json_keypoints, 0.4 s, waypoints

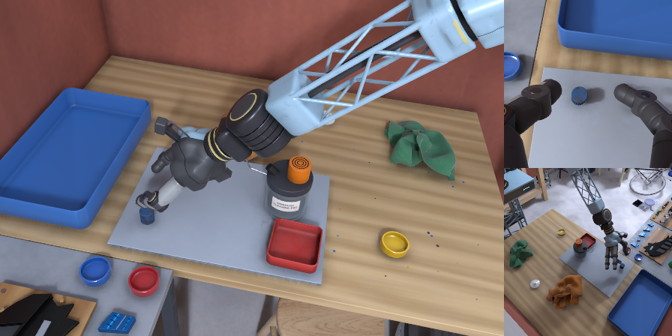R 1009 190 124, 72 -5 -70, 2 -100 9, 60, tips 0 -42 176, 30 125 157, 0 41 178, -30 125 157. Camera 745 750 749, 10 -71 -69, -98 -19 6
{"arm": {"points": [922.8, 195.8, 207.2, 1007.8, 230.0, 120.1, 1009.5, 150.6, 127.1], "thumb": [0.0, -42.4, 175.5], "index": [30.3, 124.6, 156.9], "middle": [0.0, 40.7, 177.7], "ring": [-30.3, 124.8, 156.9]}}

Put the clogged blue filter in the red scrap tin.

{"arm": {"points": [937.4, 200.9, 156.1, 1021.8, 234.4, 67.9, 1022.6, 154.2, 75.0], "thumb": [0.0, -42.0, 175.5], "index": [30.3, 123.9, 157.6], "middle": [0.0, 40.8, 177.8], "ring": [-30.3, 124.8, 157.1]}}
